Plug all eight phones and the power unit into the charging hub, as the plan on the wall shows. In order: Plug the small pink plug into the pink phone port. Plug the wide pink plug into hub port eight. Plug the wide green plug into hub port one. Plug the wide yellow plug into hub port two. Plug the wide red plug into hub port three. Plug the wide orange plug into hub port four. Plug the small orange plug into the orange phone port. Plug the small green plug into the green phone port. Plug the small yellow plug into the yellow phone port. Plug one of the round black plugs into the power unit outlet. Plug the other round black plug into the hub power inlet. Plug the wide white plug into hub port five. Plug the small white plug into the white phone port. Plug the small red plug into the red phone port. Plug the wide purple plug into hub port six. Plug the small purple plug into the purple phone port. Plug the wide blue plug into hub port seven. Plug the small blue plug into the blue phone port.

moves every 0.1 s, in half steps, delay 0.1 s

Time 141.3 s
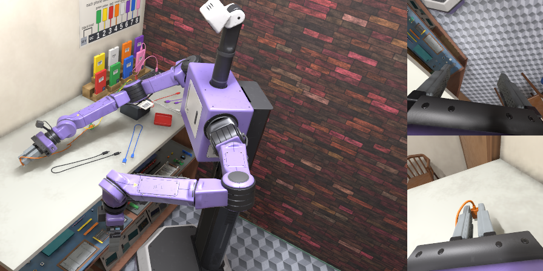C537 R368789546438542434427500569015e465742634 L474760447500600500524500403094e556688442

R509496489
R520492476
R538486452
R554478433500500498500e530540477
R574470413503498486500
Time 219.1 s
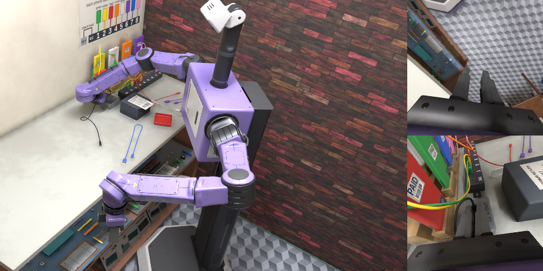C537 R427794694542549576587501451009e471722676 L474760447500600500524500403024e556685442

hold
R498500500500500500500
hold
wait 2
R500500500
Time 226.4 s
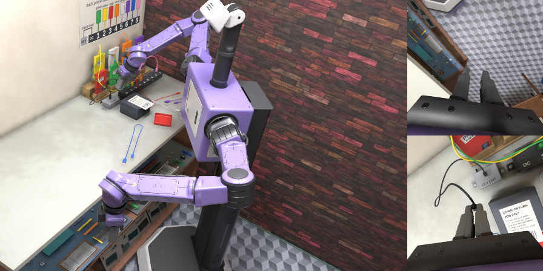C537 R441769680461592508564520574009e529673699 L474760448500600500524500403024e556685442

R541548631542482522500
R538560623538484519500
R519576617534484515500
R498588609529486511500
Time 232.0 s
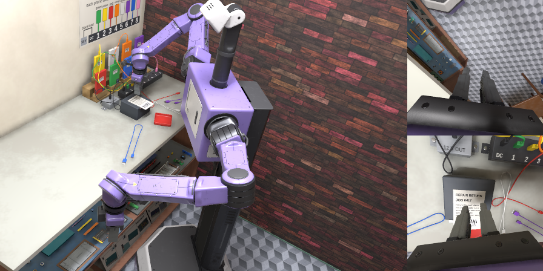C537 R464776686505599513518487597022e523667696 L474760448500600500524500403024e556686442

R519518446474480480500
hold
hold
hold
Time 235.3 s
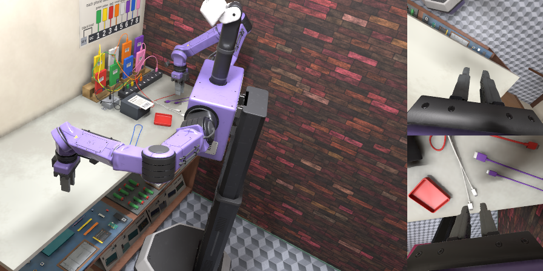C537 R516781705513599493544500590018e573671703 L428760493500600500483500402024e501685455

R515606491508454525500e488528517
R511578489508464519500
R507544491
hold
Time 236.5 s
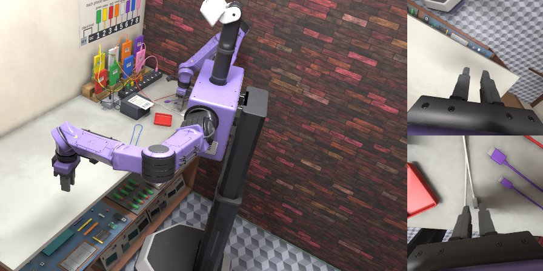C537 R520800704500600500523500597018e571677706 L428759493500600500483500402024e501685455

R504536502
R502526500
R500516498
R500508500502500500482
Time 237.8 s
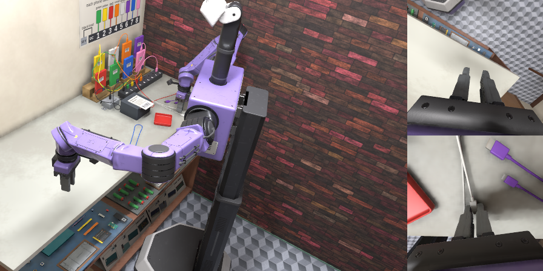C537 R520804702499600500530500595012e570682708 L428759493500600500483500402024e501685455

R464510441500556500500
R474518458500540500500
R484520475
R493514489500510500500
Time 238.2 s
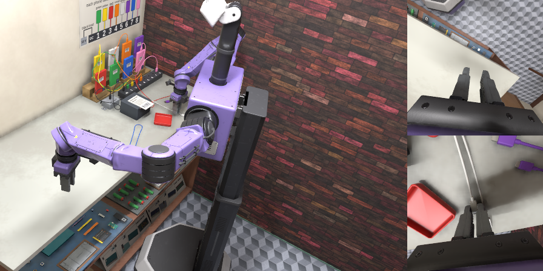C537 R515804694500600500556500583012e568686710 L428759493500600500483500402024e501685455

R497508494500504500510
R500502498500502500508
hold
hold
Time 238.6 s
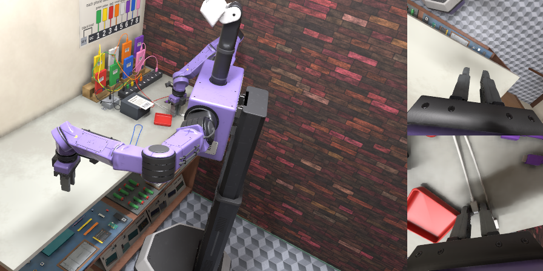C537 R514806692500600500560500580022e567689710 L428759493500600500483500402024e501685455

R500498500
R500482500
R504466500498498498506
R522456504493492491500
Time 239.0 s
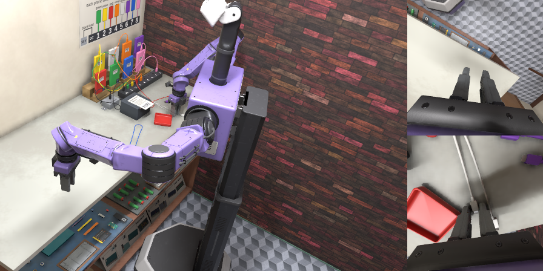C537 R514805692500600500560500580023e568688710 L428759493500600500483500402024e501685455

R543456508488486481500
R561458510481482474500e506454483
R565460510479480470500
R549472507484486477500
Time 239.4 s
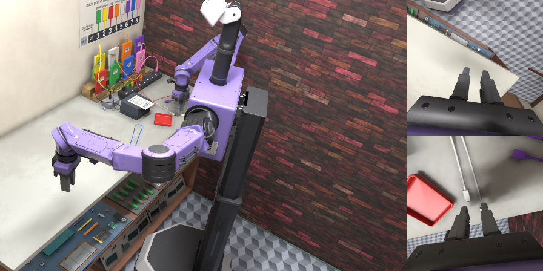C537 R520798693509599494554500584026e570682708 L428759493500600500483500402024e501685455

hold
hold
R504498502
hold
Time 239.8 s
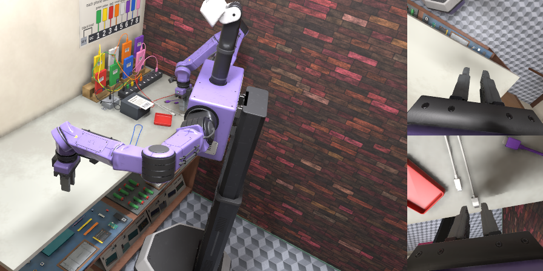C537 R525795694517598490550500587026e570678707 L428759493500600500483500402024e501685455

hold
R500522500500496498500
R498542500500494498500
R498554500
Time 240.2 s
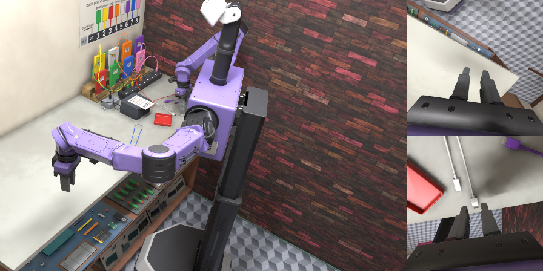C537 R525797694518598490549500587026e570679707 L428759493500600500483500402024e501685455

R500552500
R500538500
R500526500
hold
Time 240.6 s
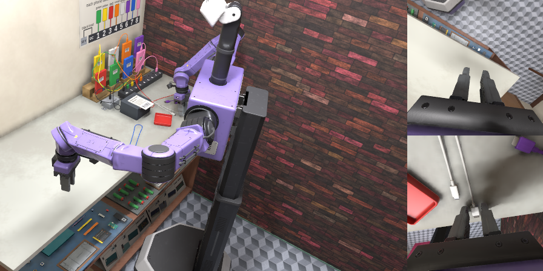C537 R525804694519598490548500588026e568685709 L428759493500600500483500402024e501685455

R500506500
hold
hold
hold
R500500500500500500475
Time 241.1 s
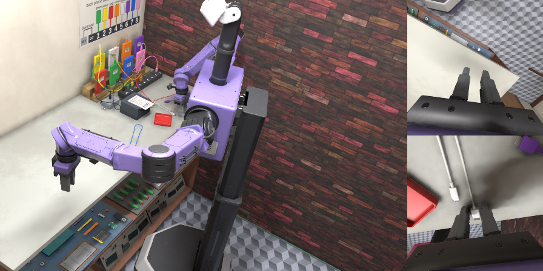C537 R525806694519598490548500588026e567687710 L428759493500600500483500402024e501685455

hold
hold
hold
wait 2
R506482522
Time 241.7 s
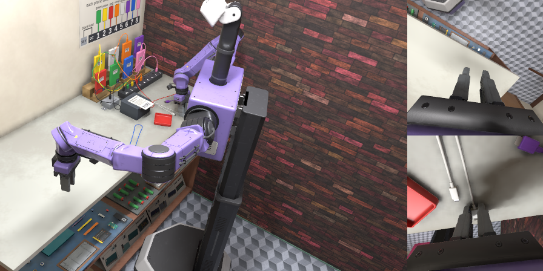C537 R525806694519598490548500588015e567687710 L428759493500600500483500402024e501685455

R512462545500500502500
R518436581505500512500e535424467
R520420607512500523500e552406451
R512414627520500538500e567410439
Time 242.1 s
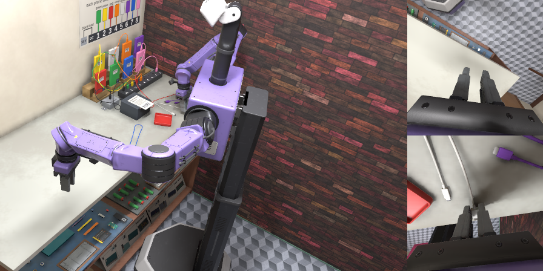C537 R527800702516598491548500588015e570682708 L428759493500600500483500402024e501685455

R501418639527500552500e580428434
R485430640532500563500e585460438
R469440640537502571500e585492448
R452452633539502575500e581526462
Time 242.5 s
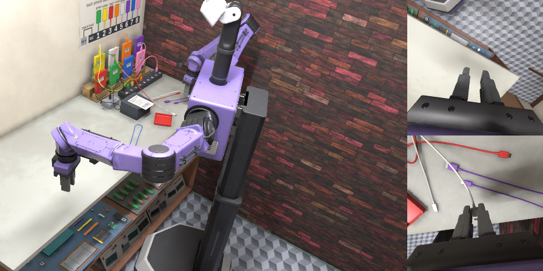C537 R526787723489599504547502588015e581669699 L428759493500600500483500402024e501685455

R437460624542502578500e576554477
R422472614542502578500e558580497
R409480603544502578500e547604510
R398492590543502574500e522618522 Le500500498
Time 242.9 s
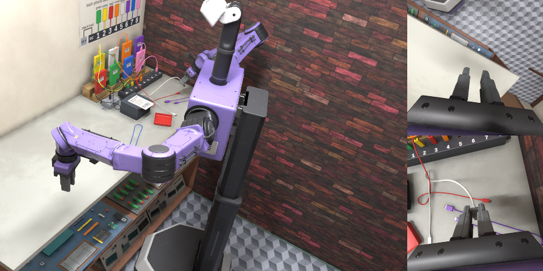C537 R516781742450583524547503588015e593676694 L429759493500600500483500402024e501685455

R389502575541502570500e497622534
R377514558538502567500e457614552
R368522545538502561500
R359530535533502553500
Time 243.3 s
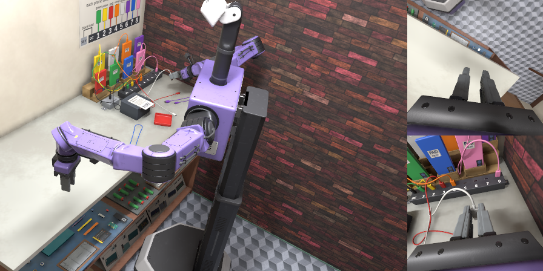C537 R499782754424552540548502588015e594694699 L429759493500600500482500402024e501685455

R356530532530502545500
R361526533523500534500
R371520534516500523500
R392514530509500513500
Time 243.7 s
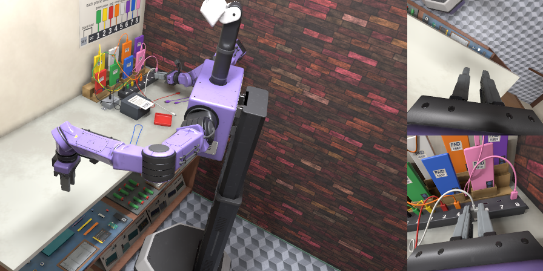C537 R478787759415526546548500588015e575707709 L428759493500600500483500402024e501685455

R418508524
R447504513
hold
hold
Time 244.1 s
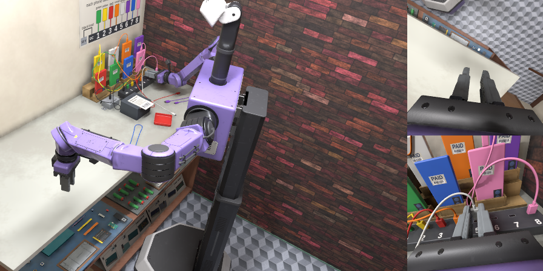C537 R466788763414521547548500588015e556708713 L428759493500600500483500402024e501685455

hold
hold
hold
R498506498
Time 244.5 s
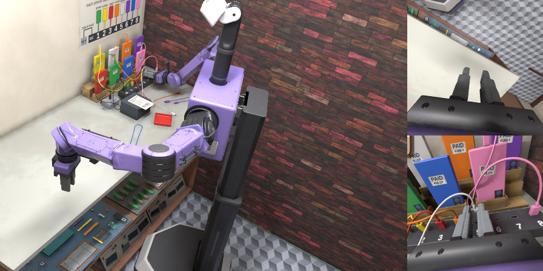C537 R465789763414521547548500588015e554708713 L428759493500600500483500402024e501685455

R496512498502498500500
R498516500
R498518500
R500518500500500500500
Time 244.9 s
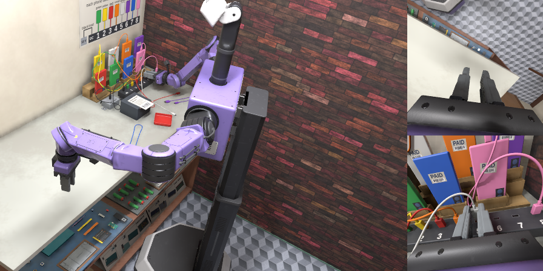C537 R465790763414521547548499588015e552709713 L428759493500600500483500402024e501685455

R500518500
R500520500
R500522500
R500528500
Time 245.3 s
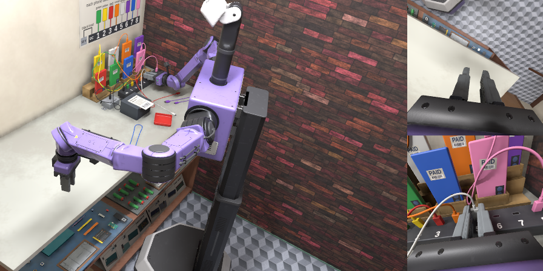C537 R465792763414520547548499588015e549710713 L429759493500600500483500402024e501685455

R500530500
hold
hold
R500512502
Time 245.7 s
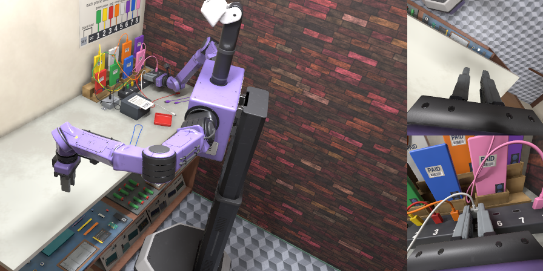C537 R465794763414519547548499588015e545711713 L429759493500600500482500402024e501685455

R500504502
hold
hold
R500502500
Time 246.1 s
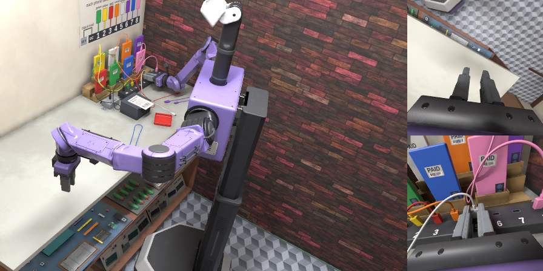C537 R465794763414520547548499588015e547710713 L429760493500600500483500402024e501685455

hold
hold
hold
R500502500500500500510 L500500500
hold
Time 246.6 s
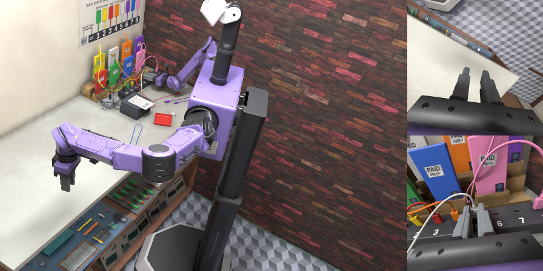C537 R465794763414521547548499588015e547710713 L429759493500600500483500402024e501685455

hold
hold
R504500498
R523492486
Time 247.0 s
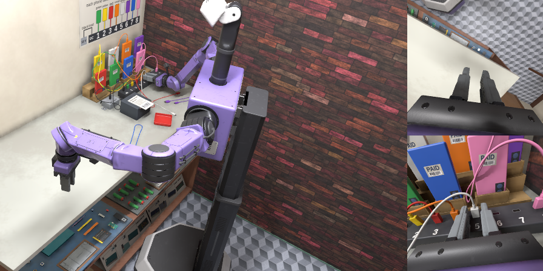C537 R465794763414521547548499588025e547710713 L428759493500600500483500402024e501685455

R544486472498500498500
R564478454491496491500
R574472437484492481496e670486476
R575468425477486472500e683484459
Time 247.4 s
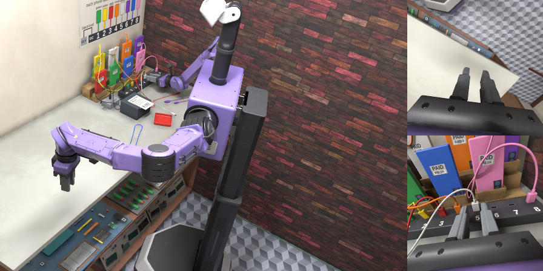C537 R471792759415524546548500588025e556709713 L428759493500600500483500402024e501685455

R575464419475482464500e666472448
R570462415470478457500e636456447
R570464413467476451500e600434450 Le502498500
R568466407462476443500e557406464 Le500498502
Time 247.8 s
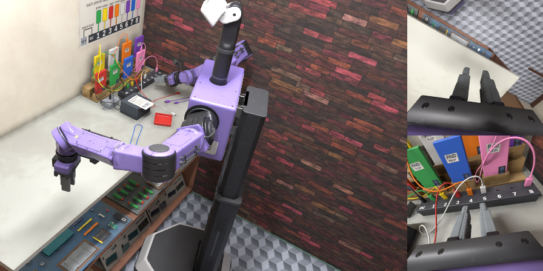C537 R483787747418546534541505591021e582705706 L429759493500600500483500402024e501685455

R569472401458476438500e522392476
R566478391455480432500e500388482
R562484386455482428500e481404490
R561490380459490424500e466422497
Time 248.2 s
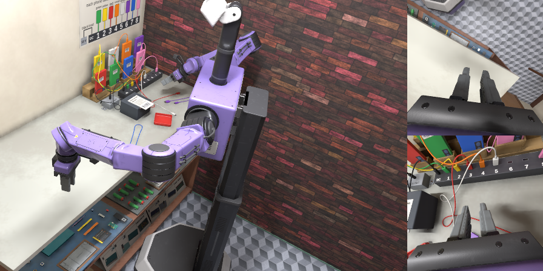C537 R494783732435575512533513593021e589690701 L429759493500600500483500402024e500685455

R561498382462496419500e454438506
R561510382468508417500e441454516
R557522384476516414500
R552538391484524415500
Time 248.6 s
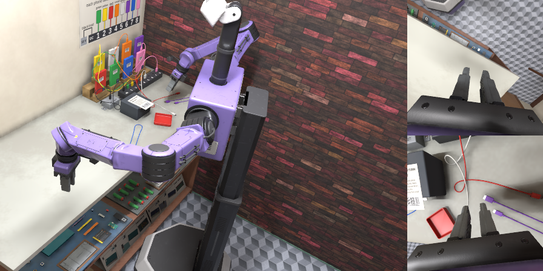C537 R503783714472596494538517591021e584678701 L429759493500600500483500402024e500685455

R545550401492528418500
R533562425498522440500
R521564448
R511548471
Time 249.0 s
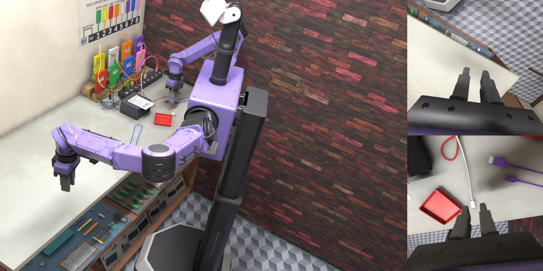C537 R510791699510599490553503584021e571683708 L428759493500600500483500402024e501685455

R507528485
hold
hold
hold
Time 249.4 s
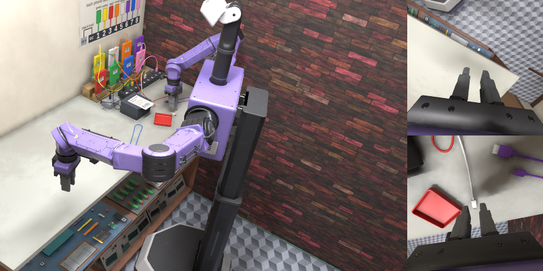C537 R511795696513599490555501584021e568688710 L429759493500600500483500402024e501685455

hold
R502522496500506500500
R503544492500510498500
R503556492
R501552494
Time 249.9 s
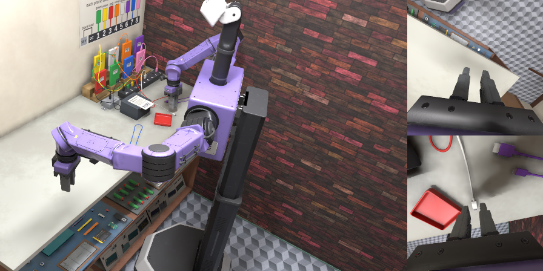C537 R511798696513599490557501582021e567689710 L429759493500600500483500402024e501685455

R500540498
R500526500
hold
hold
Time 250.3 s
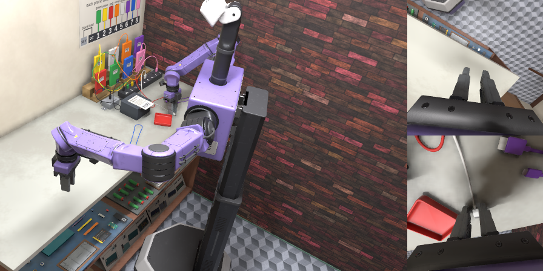C537 R511805695514598490558500581021e565694712 L428759493500600500483500402024e501685455

hold
R500500500502500500479
hold
hold
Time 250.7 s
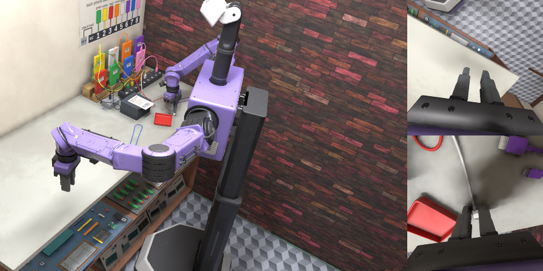C537 R511806695514599490558500581012e564695712 L428759493500600500483500402024e501685455

hold
hold
hold
R497474510e506476497
R494442523e511456491
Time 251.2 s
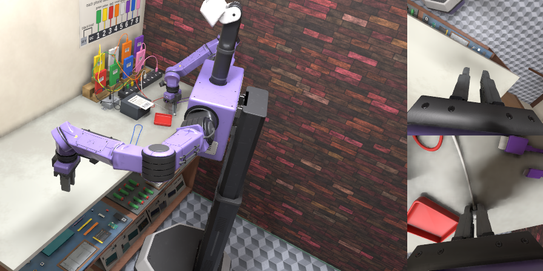C537 R511806695514599491558499581012e564695712 L428759493500600500483500402024e501685455

R488402541
R479376556502500502500
R467362571517498508500
R456362583534494517500e537432470
